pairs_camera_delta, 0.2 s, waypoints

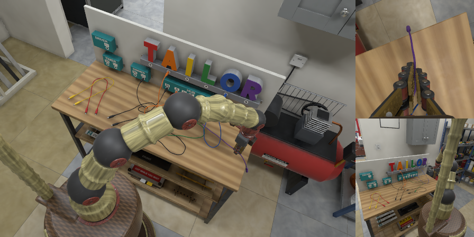R 294 160 1245, -7 56 82, -68 58 -45, 2. Base. Camera 1164, 9 -57 -82

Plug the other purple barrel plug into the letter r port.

position x=-47 y=-4 z=-6 rotation rx=+0.5 ry=-5.5 rz=-7.1 grip=-2 | base forward=+0 left=+0 turn_left=+0.0
